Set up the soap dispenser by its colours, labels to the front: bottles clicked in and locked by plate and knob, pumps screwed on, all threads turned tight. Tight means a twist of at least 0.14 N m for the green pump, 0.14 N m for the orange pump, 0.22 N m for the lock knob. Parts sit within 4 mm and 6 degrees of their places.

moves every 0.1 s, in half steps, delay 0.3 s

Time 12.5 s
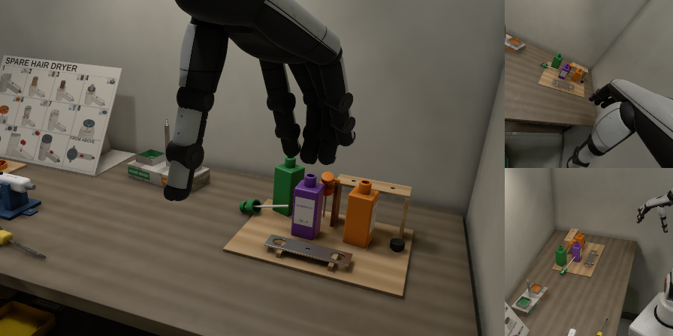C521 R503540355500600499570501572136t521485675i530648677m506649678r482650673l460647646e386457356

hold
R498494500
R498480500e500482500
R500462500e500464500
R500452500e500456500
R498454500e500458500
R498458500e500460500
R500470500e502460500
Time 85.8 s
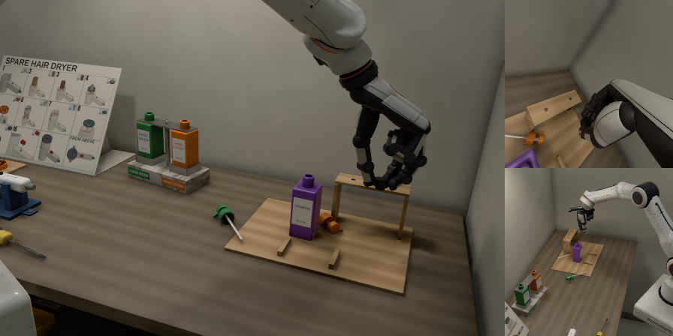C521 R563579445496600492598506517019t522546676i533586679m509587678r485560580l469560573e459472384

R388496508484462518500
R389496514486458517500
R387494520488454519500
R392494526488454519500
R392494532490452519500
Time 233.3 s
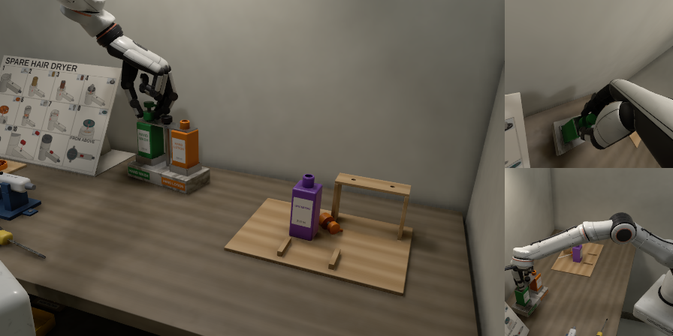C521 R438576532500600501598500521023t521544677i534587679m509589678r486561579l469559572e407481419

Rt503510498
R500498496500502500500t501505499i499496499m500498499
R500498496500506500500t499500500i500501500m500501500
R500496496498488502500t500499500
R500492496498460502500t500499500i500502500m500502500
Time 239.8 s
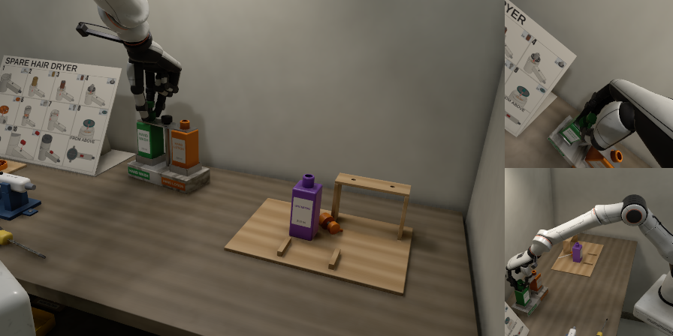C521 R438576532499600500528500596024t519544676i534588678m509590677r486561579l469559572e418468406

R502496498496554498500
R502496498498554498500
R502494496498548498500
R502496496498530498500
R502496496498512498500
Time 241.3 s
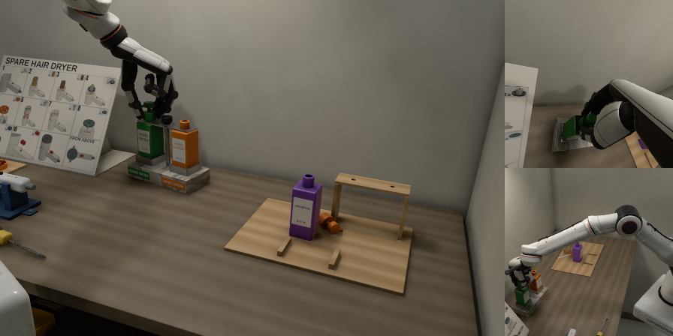C521 R438576532500600500585500552022t519545676i534587678m509590678r486561579l469559572e409474413

Rt507512497i498495498m499493497
Rt502504499i499498499m500498499
Rt500499500i500501500m500501500
Rt500499500i500501500m500501500
Rt501499500i500502500m500502500
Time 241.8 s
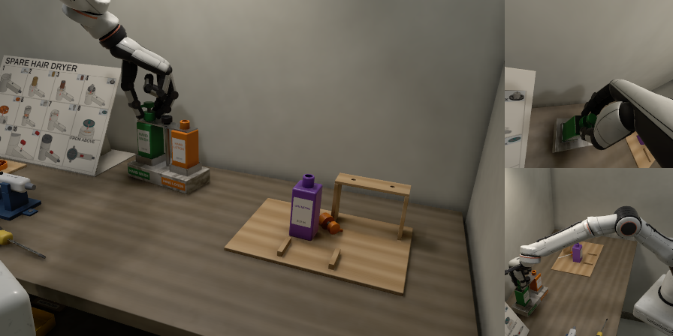C521 R438576532500600500587500550023t519544676i534587677m509590678r486561579l469559572e408475414

Rt501498500i500502500m500503500
Rt501495500i500506500m500506500r500499502l500499502
Rt501491500i500511500m500508500
Rt502493500i499508500m500506500r500497508l501497507
Rr500498506l501499504
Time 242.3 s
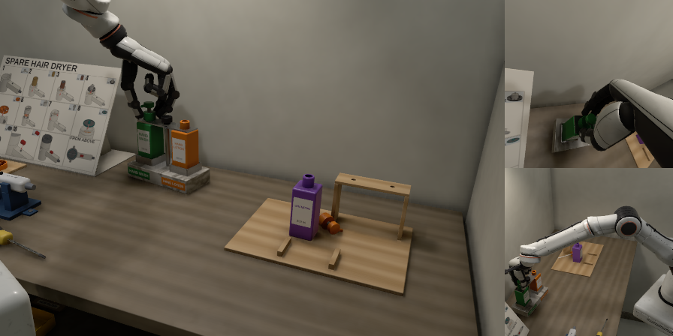C521 R438576532500600500587500549030t519541676i534591678m509593678r486561579l469559572e408475414

Rr500496506l502497505
Rr500498505l501498504
Rl501498504
R500496496r500500503
R500494496r500501502l500501502
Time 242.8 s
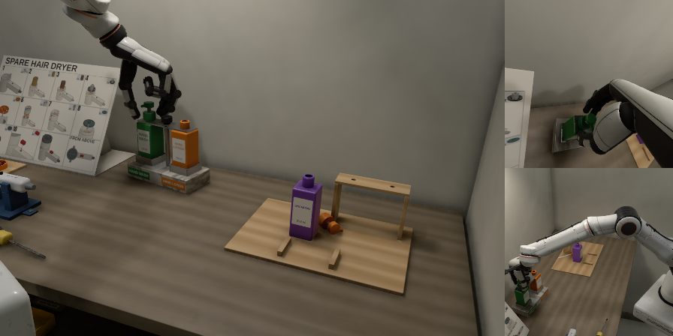C521 R438576532500600500587500549045t521533676i533600678m509600678r486556588l470555580e408475414

R500488498500498500500r500501502
R500484498500496500500r500501502l500501502
R502478496
R502474496
R500468498
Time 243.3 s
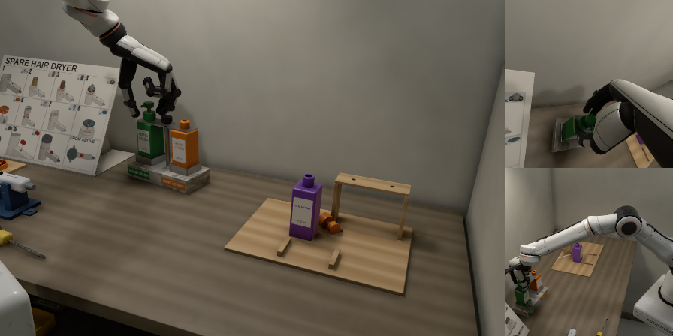C521 R438575532500600499587500550046t521533676i533600678m509600678r486557593l470555584e408475414

R500462498
R500460496
R500458496
R500456496
R500452498
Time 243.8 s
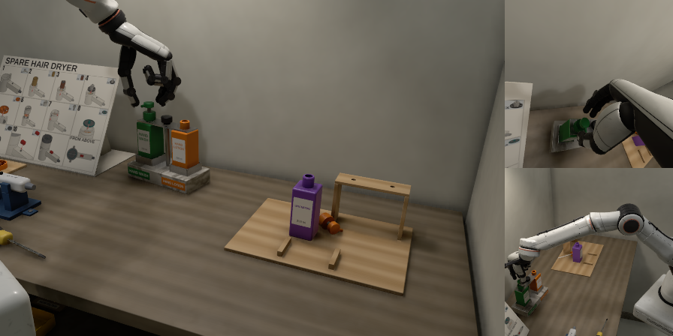C521 R438567532500600500586500550046t521533676i533600678m509600678r486557594l469555585e408473412

R500462498
R500474498
hold
hold
hold
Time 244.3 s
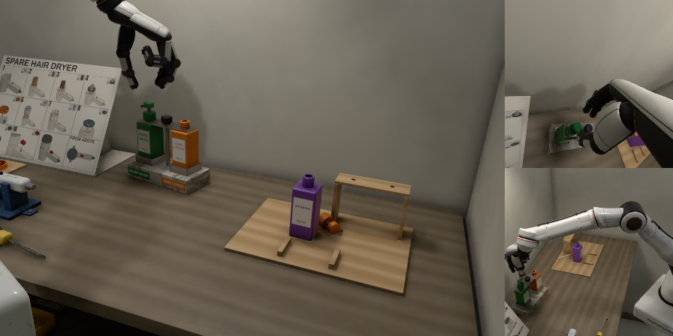C521 R438556532500600500586500550046t521533676i533600678m509600678r486557594l470555585e408470410

hold
R500496496
Rt500495501i499507502m499494497
Rt500480503i496523504m498476481
Rt500465502i494533502m499464456
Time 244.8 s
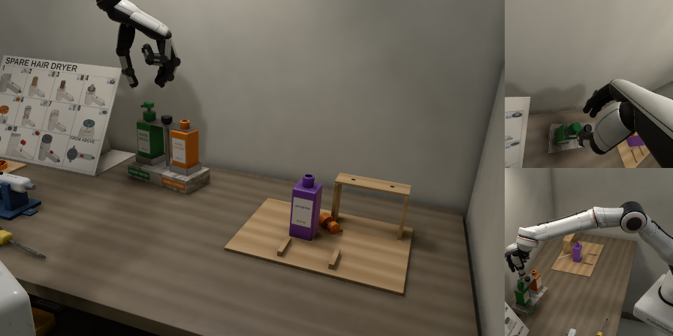C521 R438556532500600499586500550046t521533676i533600678m509600678r486557594l469555585e408470410

Rt501461498i493537496m501470444
Rt501472496i492525495m502488458
Rm501499475
Rm500501489
Rm500500494
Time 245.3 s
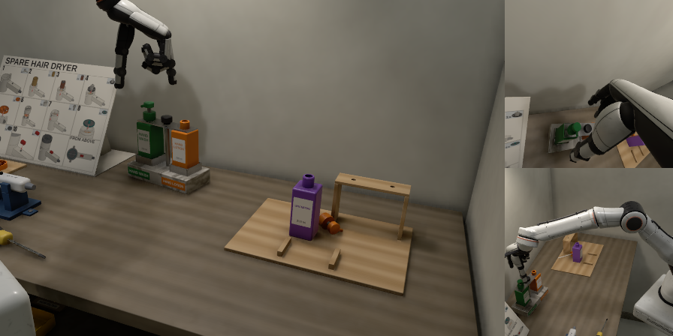C521 R438556532500600499586500550086t521493678i526641679m508561623r486557594l469555585e408470409

Rm500500498
hold
hold
hold
hold
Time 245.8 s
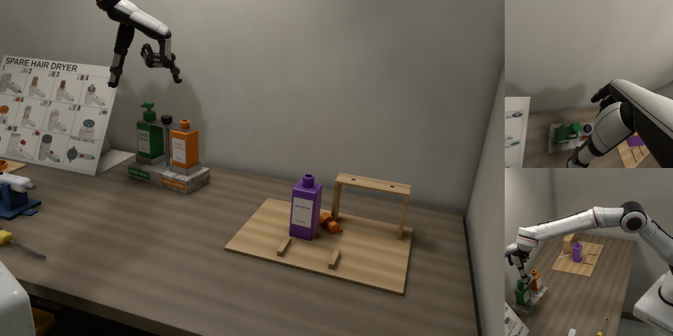C521 R438556532500600499586500550099t522485675i522648676m509562606r486557594l470555585e408470409

hold
hold
R515502493498500498500t499508501i499489502
R531508485494500497500t499513501i499484502
R552518477489500495500t500515501i500484501
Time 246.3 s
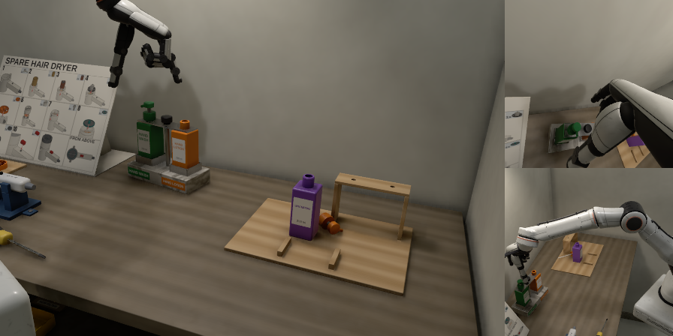C521 R438556532500600499586500550099t522485675i522648676m509562606r486557594l470555585e408470409

R568522472485502491500t500512500i500488500
R579526467481502490500t500512500i500489500
R587530462481500490500t500512500i500488500
R591534462481502488500t500512500i500488500
R593532461479502488500t500511500i500488500
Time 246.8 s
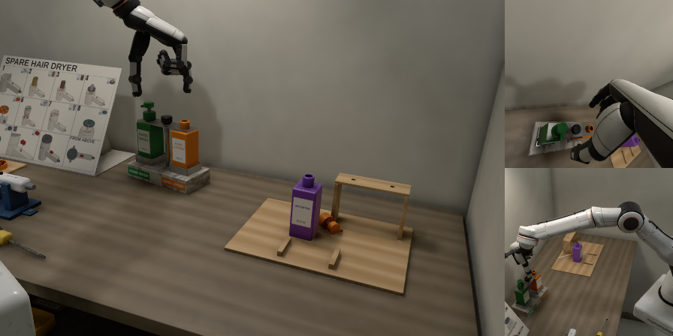C521 R451560527505599490587501550070t521503677i521627678m509562606r486557594l470555585e411472411

R591532462479502488500t500510500i500488500
R591532462481502488500t500510500i500488500
R591534462481500488500t500510500i500488500
R591534462479500488500t500510500i500488500
R591534462479502486500t500510500i500488500
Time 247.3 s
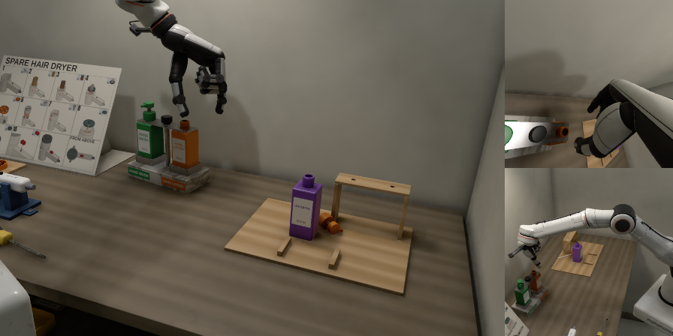C521 R477569516515594470588502548042t521521677i521607678m509562606r486557594l470555585e420479416

R591534464481502486500t500511500i500494500
R591534462481500488500t500511500i500496500
R591534462481500488500t500502499i500495499m500500499r500500499l501500499
R591534462481502488500t500501500i500498500m500501500r499500500l501500500
R591536464481502488500t500501500i500499500m500501500
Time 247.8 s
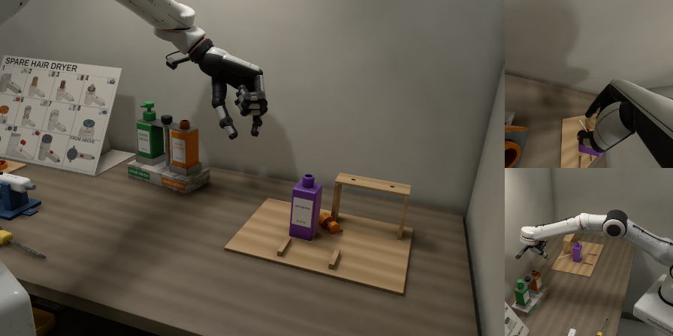C521 R503579505524585452588501547018t521537677i522592678m509562606r486557594l470555585e429490421

R583548464481500488500t500506499i500497499m500500499r500500499l500500499
R572560469485500489500t500502500i500501500m500499500r501500500l500501500
R543570482491500493500t500501500l501500500
R515572491m500500501r500500501l500500501
R501556494500498496500
